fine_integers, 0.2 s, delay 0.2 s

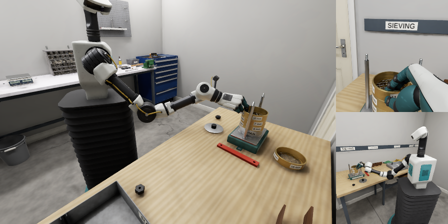R 693 -435 160, 72 -7 -70, 33 -85 42, 2, tips 14 36 124, 24 52 126, 6 52 125, -10 43 56, -22 42 51. Base. Camera 140 -975 484, 25 86 -45, 96 -28 0
69343,-43466,16045,25747,6947,10606,175,1450,3554,12416,2363,5248,12581,602,5211,12532,-977,4271,5604,-2188,4219,5089,0,0,0

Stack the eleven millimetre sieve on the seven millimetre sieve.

69316,-43449,16929,25728,6949,10603,2992,1453,2170,12407,2373,6952,12590,592,6835,12544,-970,4069,6011,-2188,4067,5386,9,3,2
